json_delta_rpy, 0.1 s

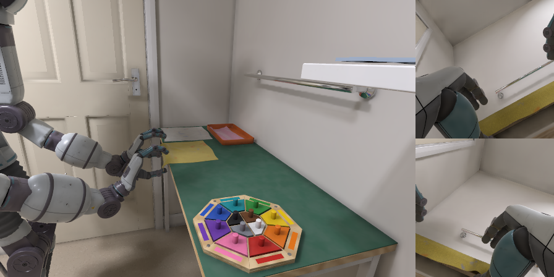R 525 -41 743, 98 18 -5, 5 0 100, 64, tips 21 16 153, 30 100 155, 6 101 154. L 565 154 742, 98 -20 -5, -5 1 -100, 64, tips 21 -16 153, 30 -100 154, 6 -100 154. Base. Camera 355 -900 1128, 37 87 -31, 92 -38 3

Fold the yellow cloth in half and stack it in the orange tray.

{"left": {"position": {"x": -3.8, "y": 1.0, "z": 0.4}}}
